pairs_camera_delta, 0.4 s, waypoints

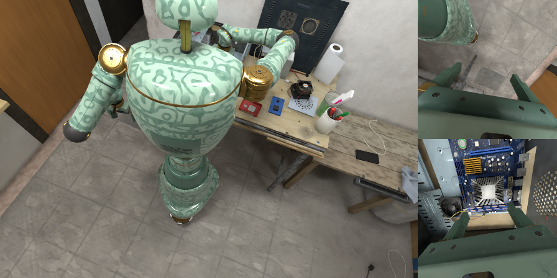R 65 -402 1288, -9 45 89, 97 23 -1, 85. L -469 -120 1286, -6 49 87, -99 -16 2, 110. Base. Camera 1934, 8 -48 -87

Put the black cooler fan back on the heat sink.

R: position x=-19 y=-6 z=-10 rotation rx=+11.9 ry=-17.9 rz=-23.0 grip=-3 | L: position x=-1 y=+0 z=+0 rotation rx=+0.4 ry=-0.9 rz=+0.0 | base forward=+0 left=+0 turn_left=+0.0
